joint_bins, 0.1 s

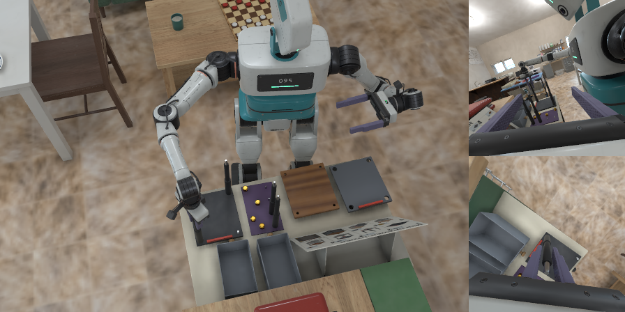R joints 95 40 -90 60 -88 95 72, 588 -344 191, 0 0 -100, -80 -60 0, 27. L joints -15 32 48 132 -46 91 -56, 264 216 334, 20 -98 -7, -96 -18 -19, 128. Torso joints 337. Base. Camera 1310 -186 1819, -52 -1 -85, 4 100 -3

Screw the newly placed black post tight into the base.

128 128 129 128 128 128 84 54 128 128 128 128 128 128 128 255 128 128 128 128
